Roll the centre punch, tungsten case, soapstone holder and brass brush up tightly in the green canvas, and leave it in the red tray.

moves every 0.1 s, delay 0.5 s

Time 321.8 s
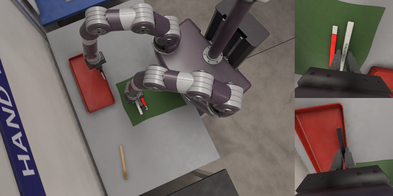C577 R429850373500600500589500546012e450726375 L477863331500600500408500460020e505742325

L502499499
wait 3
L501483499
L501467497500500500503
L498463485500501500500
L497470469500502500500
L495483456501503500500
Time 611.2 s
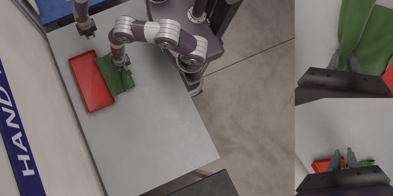C577 R415848418500600500592500540024e442726427 L458863376500600500408500460029e475739373

hold
hold
hold
hold
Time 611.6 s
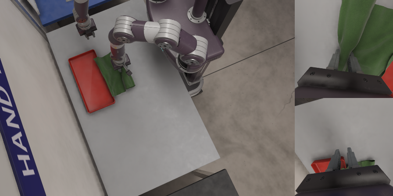C577 R415848418500600500592500540024e442726427 L458863376500600500408500460029e475739373

L501495499
L501490499
L501484500
L501481500
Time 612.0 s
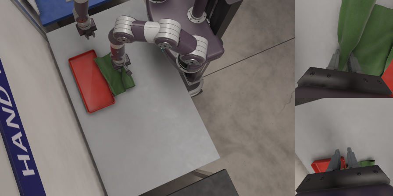C577 R415848418500600500592500540024e442726427 L458863376500600500408500460029e475739373

L501486500
hold
L501498500
hold
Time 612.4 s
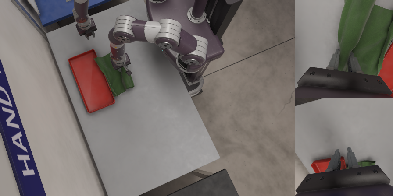C577 R415848418500600500592500540024e442726427 L458861376500600500408500460029e476737373

L501497500
L501486500
L502472500
L503462500
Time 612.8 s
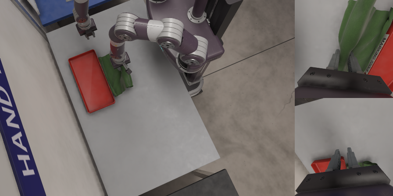C577 R415848418500600500592500540024e442726427 L458857376500600500408500460029e477733373

L504458500500500500495
L504458501500501500500
L503471501500501500495
L502488500
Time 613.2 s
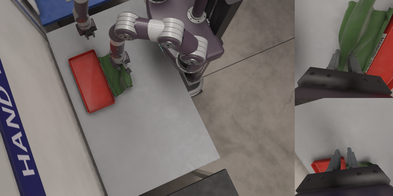C577 R415848418500600500592500540024e442726427 L458855376500600500408500460029e478731373

L501498499500500499496
L501500500
L501500500500500500497
L502499500500500500500
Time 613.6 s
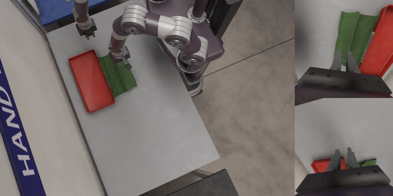C577 R415848418500600500592500540024e442726427 L459837377499600500408499460013e485717372

L502499500500500500497
L501499500 B499500500
B490501500
B475502501
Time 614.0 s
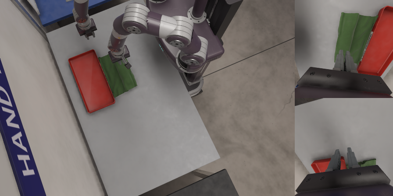C577 R415848418500600500592500540024e442726427 L459836377500600500408500461001e487715372

B459502501
B449503501
B446503501
B450503502
